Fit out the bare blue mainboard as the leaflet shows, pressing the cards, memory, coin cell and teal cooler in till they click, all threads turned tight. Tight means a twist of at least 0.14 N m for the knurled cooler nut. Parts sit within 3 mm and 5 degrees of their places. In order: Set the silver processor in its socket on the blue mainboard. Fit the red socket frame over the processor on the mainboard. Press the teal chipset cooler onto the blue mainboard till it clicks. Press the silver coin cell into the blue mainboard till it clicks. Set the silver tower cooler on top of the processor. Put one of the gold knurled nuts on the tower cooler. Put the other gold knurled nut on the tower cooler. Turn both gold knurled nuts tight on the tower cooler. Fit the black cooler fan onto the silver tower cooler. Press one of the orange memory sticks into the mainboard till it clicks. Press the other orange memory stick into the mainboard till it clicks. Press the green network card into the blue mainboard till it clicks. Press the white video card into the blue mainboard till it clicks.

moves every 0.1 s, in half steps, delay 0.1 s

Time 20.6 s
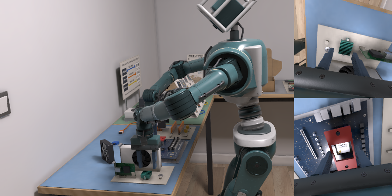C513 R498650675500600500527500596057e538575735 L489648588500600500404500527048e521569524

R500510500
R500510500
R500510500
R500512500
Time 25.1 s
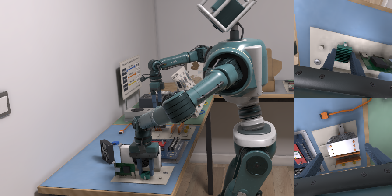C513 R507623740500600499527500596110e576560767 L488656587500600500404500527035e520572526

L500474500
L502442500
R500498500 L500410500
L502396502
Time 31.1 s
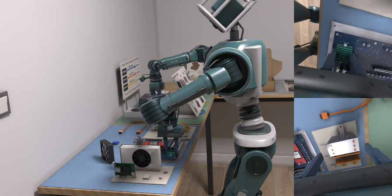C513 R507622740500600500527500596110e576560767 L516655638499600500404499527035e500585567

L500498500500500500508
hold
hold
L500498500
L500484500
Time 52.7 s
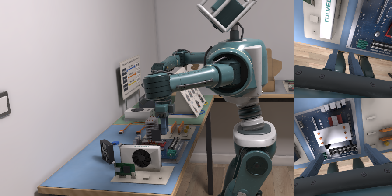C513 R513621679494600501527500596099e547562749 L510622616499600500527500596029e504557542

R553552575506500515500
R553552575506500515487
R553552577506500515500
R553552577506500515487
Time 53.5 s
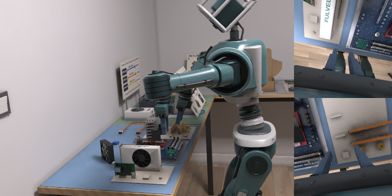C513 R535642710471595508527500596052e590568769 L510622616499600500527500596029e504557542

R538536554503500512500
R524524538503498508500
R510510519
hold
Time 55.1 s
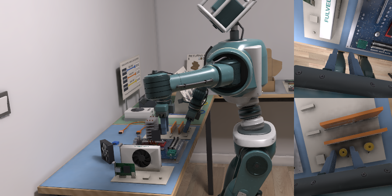C513 R542657720464593510527500596036e599570769 L510622616499600500527501596029e504557542

hold
hold
hold
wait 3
R500488500
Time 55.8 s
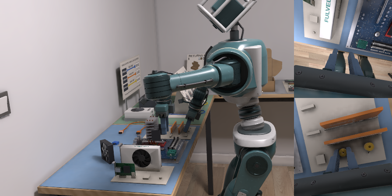C513 R542657720463592510527500596019e599570769 L510622616499600500527501596029e504557542

R500476496e500484504
R496470480e486492502
R490470461
R476474432
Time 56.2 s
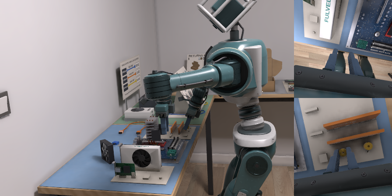C513 R542652718463592510527500596019e596569769 L510622616499600500527501596029e504557542

R464476411
R459478400
R459478400
R459478400e376532437
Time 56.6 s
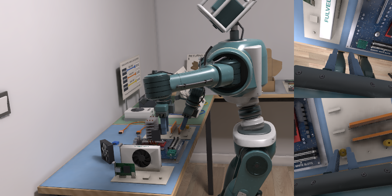C513 R534647700463592511527500596019e572578762 L510622616499600500527501596029e504557542

R459478400498500500500
R457478400
R453480405
R437492426
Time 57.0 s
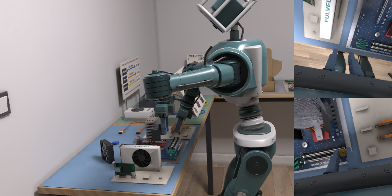C513 R526643679463592510527500596019e550583745 L510622616499600500527501596029e504557542

R422506454
R428514484
R444516504
R469510510
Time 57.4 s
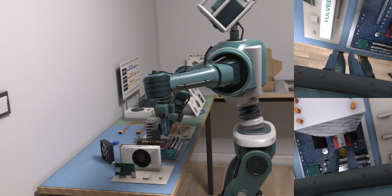C513 R513644671463592511527500596019e544583739 L510622616499600500527501596029e504557542

hold
hold
hold
R500502502
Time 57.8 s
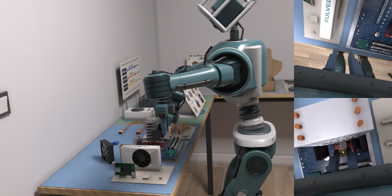C513 R509645672463592510527500596019e544583739 L510622616499600500527501596029e504557542

R500508502
R502512500
R502512500502500500500
R500510500
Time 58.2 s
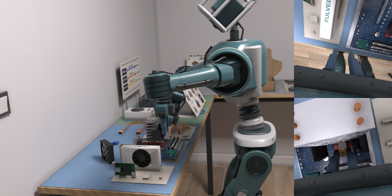C513 R509647672463592511527500596019e544584739 L510622616499600500527501596029e504557542

R500510500
R500510500
R502510500
R500512500
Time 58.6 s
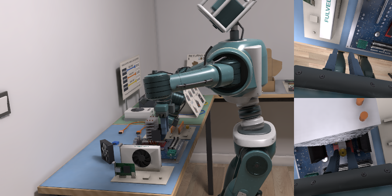C513 R509649672463592511527500596019e544585738 L510622616499600500527501596029e504557542

R500512500
R500500500
hold
hold
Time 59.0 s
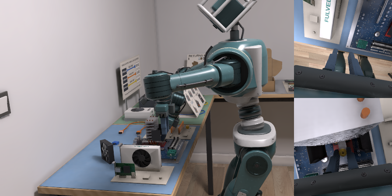C513 R509649672463592511527499596019e544585738 L510623616499600500527501596029e504557542

hold
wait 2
R500500500500500500510
R500500500500500498506
hold
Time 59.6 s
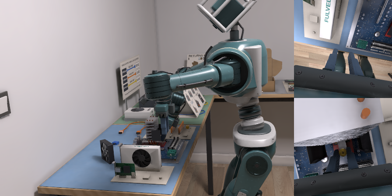C513 R509649672463592511527499596024e544585738 L510622616499600500527501596029e504557542

hold
R502496500
R508484499500500502500
R516472500
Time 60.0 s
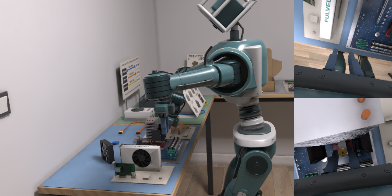C513 R509649672464593511527499596025e544585738 L510622616499600500527501596029e504557542

R531470507
R545478521500500498500
R559484544499500492500
R567488563496500484500
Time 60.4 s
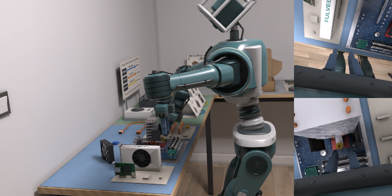C513 R517643674464593510527500596025e548582744 L510622616499600500527500596029e504557542

R561500580493500475500
R550510589490500469503
R543516594490500465500
R543516596490500463500
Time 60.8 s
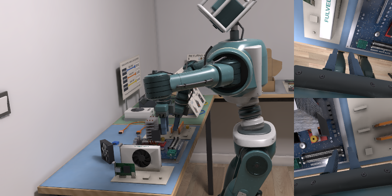C513 R529643691482598505527500596028e566575760 L510622616499600500527500596029e504557542

R541514596490500463500
R543514596490500463503
R543514596490500465500
R543514594490500465500
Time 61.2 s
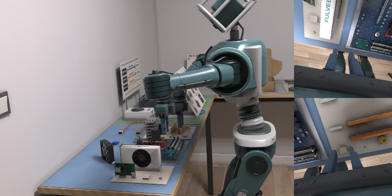C513 R538647712508600497527500596031e582570767 L510622616499600500527500596029e504557542

R541512594490500465500
R538512588492498465505
R532508573493498471500
R524506552496500480500
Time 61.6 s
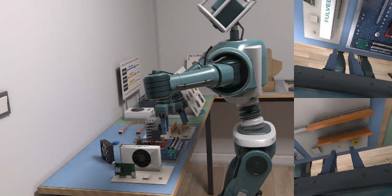C513 R546649730533594491527500596036e589568769 L510622616499600500527500596029e504557542

R513502527499500490500
hold
hold
R498504500 L500500504
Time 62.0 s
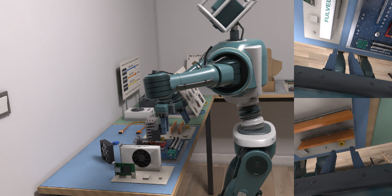C513 R548649735539592489527500596036e590568769 L510622616499600500527501596029e504557542

R498520500 L503502526501500506500
R500536500 L506504554503500512500
R500536500 L511504581506500517500
R500528500500500500480 L513504599506500519500
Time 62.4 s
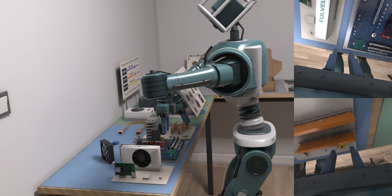C513 R548654735539592489527500596036e588570768 L511623624494600501527501596029e499558553

R500516500 L514504607506500521500
R500506500 L512506609507500523500
L512506609507500523500
L512508609507500523500
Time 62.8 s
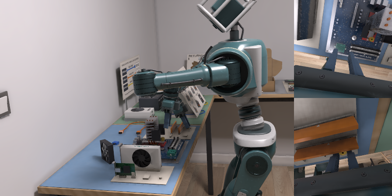C513 R548657735539592489527500596019e587571768 L513624644480598505527501596029e494559573

L508518604506500521500
L499536595506502519500
L481562566506502513500
L468582538
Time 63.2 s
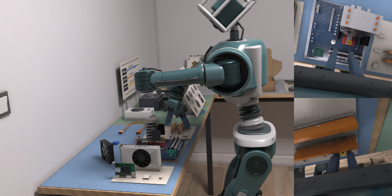C513 R548657736539592489527500596019e587571768 L514629668463593509527501596029e496564601

L468578516502500502500
L475558507
L486532502
hold
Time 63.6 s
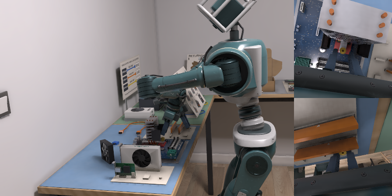C513 R548657735539592489527500596019e587571768 L508644671462592510527501596029e497571602

hold
hold
R500472500 L500512500
R498442498e513474507 L498522500500500500497
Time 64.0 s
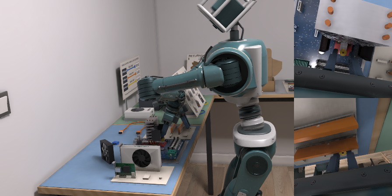C513 R548657735539592489527500596019e588570768 L508644671462592510527500596029e497571601

R485420490e505470506 L500526500
R468418479e484480500 L500520500
R441444460e447494490 L500512500
R419474445e413506478 L500506500
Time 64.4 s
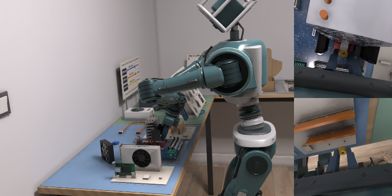C513 R545643733538592489527500596019e588566769 L508649671462592510527501596026e497573602

R410494436e402512469
R408502434
R408504436
R408502436
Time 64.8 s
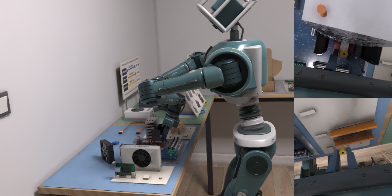C513 R524640719539592490527499596019e563569760 L508649671462592510527501596026e497574602

R408502436
R408502436
R410504436
R408504436
